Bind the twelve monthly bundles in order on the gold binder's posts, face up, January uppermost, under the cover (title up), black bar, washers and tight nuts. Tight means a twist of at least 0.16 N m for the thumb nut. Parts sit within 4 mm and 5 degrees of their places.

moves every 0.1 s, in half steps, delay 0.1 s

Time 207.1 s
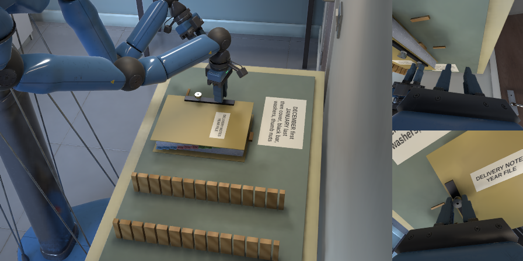C543 R504786595500600500447500415023e439723550 L494773649555576466552500585031e410769623

R500500502500610500500
R500500502500610500500
R502500502500610500500
R502500502500610500500
R502500502500610500500
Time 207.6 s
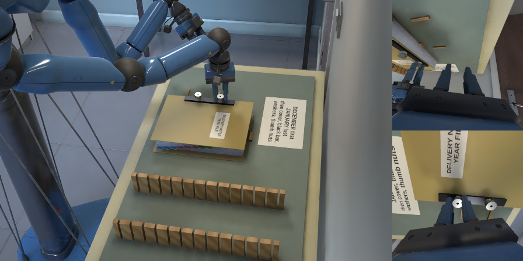C543 R504786595500600500401500513023e439723550 L494773649555576466552500585031e410769623

R502500502500610500500
R504500503500610500500
R504500503500608500500
R504500501500608500500
R504500501500610498500
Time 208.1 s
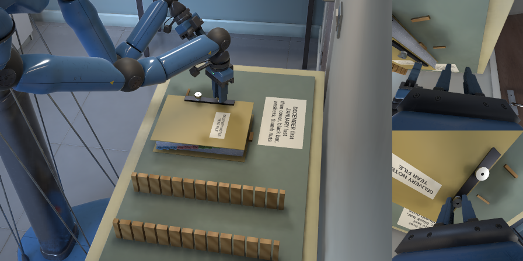C543 R504786595500600500461500592023e439723550 L494773649555576466552500585031e410769623

R504500501500610498500
R504500501500610500500
R504500501500610500500
R504500499500610500500
R504500499500610500500
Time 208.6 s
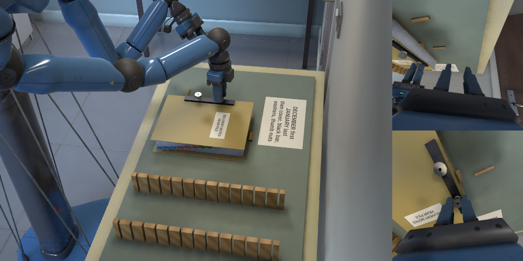C543 R504786595500600501560500580023e438724550 L494773649555576466552500585031e410769623

R504500499498610500500
R504500499498610500500
R502500498500610500500
R502500498500610500500
R502500498500610500500
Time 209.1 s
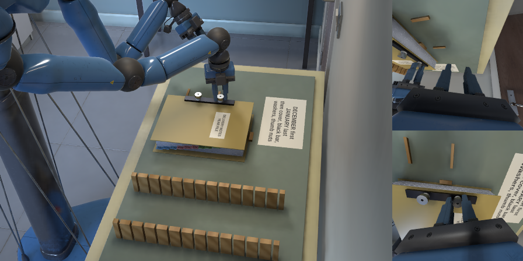C543 R504786595500600500599500489023e439724550 L494773649555576466552500585031e410769623

R502500498500602500510
R500500498500570500509
R500500498500526500500
R500500498500464500500
R500500498500414500500
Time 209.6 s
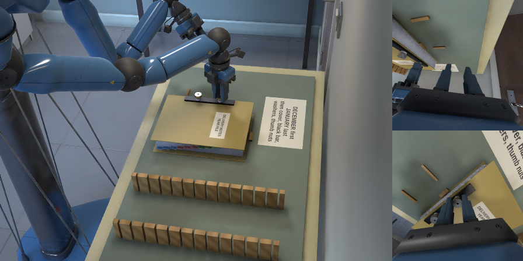C543 R504786595500600500574500433023e439723550 L495773649555576466552500585031e410769623

R500500500500394500500
R500500500500390500500
R500498500500390500500
R500498500500390500500
R498500500500390500500
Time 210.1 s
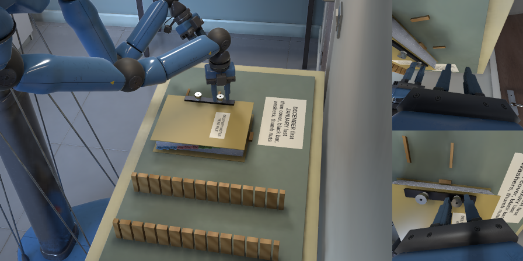C543 R505786595500600500595500530032e439723550 L495773649555576466552500585031e410769623

R498500500500392500500
R500500500500390500500
R500498500500390500500
R500498500500390500500
R498500500500390500500
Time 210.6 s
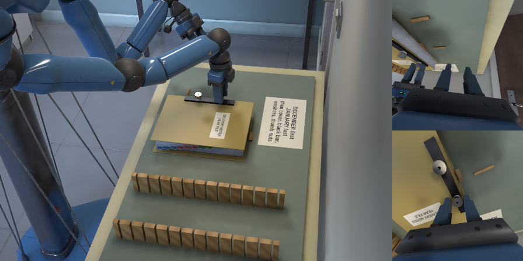C543 R505786595500600500532500595032e439723550 L495773649555576466552500585031e410769623

R500500500500392500500
R500500500500392500500
R500498500500390500500
R498500500500390500500
R498500500500390500500
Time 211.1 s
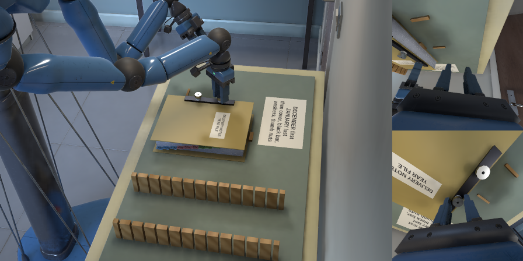C543 R504786595500600500435499576032e439723550 L495773649555576466552500585031e410769623

R500500500500390500500
R500498500500390500500
R500498500500390500500
R500500500500390500500
R500500500500392498500
